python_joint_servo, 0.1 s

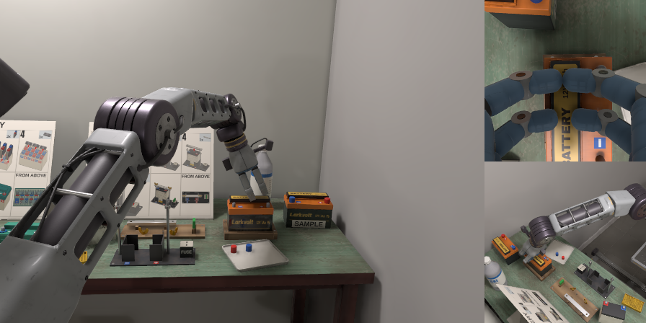R joints -66 50 47 -23 73 161, 723 669 103, 42 1 -91, 1 -100 -1, 0, tips 18 -9 130, 18 6 131, -18 12 128, -18 -15 128. Torso joints 213. Camera 565 -302 454, 11 96 -25, 99 -10 4
arm.servo_j([-1.149, 0.881, 0.820, -0.403, 1.268, 2.804])
arm.gripper.move(0.000)
arm.move_thumb(0.018, -0.009, 0.130)
arm.move_index(0.018, 0.006, 0.131)
arm.move_middle(-0.018, 0.012, 0.128)
arm.move_ring(-0.018, -0.015, 0.128)
torso.move(0.213)

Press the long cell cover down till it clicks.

arm.servo_j([-1.154, 0.894, 0.853, -0.425, 1.238, 2.830])
arm.move_thumb(0.018, -0.005, 0.131)
arm.move_index(0.018, 0.004, 0.131)
arm.move_middle(-0.018, 0.012, 0.131)
arm.move_ring(-0.018, -0.012, 0.130)
